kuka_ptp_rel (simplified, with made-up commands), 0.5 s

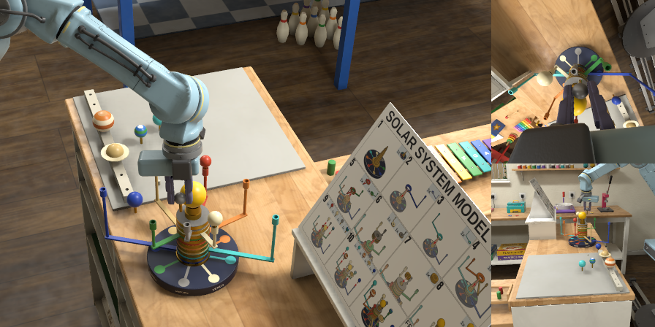R joints -11 34 -45 94 -3 66 58, 553 -201 222, -1 -21 -98, -94 35 -6, 20. Torso joints 495. Base. Camera 239 -1226 1236, 29 70 -66, 94 -35 4

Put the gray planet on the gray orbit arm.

PTP_REL {A1 2.37, A2 1.76, A3 1.28, A4 -1.11, A5 1.59, A6 -1.39, A7 -1.81}
GRIP(0.0)
